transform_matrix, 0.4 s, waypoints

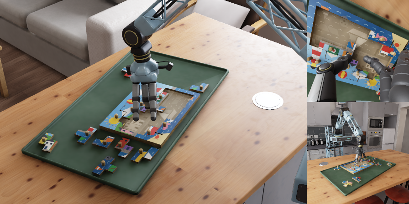R 772 -198 70, -15 0 -99, -29 96 5, 32, tips 0 -28 176, 30 121 160, 0 27 179, -30 125 157. Base. Camera 73 1161 1160, 37 -73 -58, -90 -44 -3
matrix: -0.945 -0.290 -0.150 0.772 -0.293 0.956 0.002 -0.198 0.142 0.046 -0.989 0.070; gripper: 0.032; thumb: 0.000 -0.028 0.176; index: 0.030 0.121 0.160; middle: 0.000 0.027 0.179; ring: -0.030 0.125 0.157
base: 0.000 0.000 0.000

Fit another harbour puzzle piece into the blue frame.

matrix: -0.979 0.155 -0.136 0.741 0.143 0.986 0.089 -0.075 0.147 0.068 -0.987 0.072; thumb: 0.000 -0.029 0.176; index: 0.030 0.125 0.156; middle: 0.000 0.027 0.178; ring: -0.030 0.124 0.158
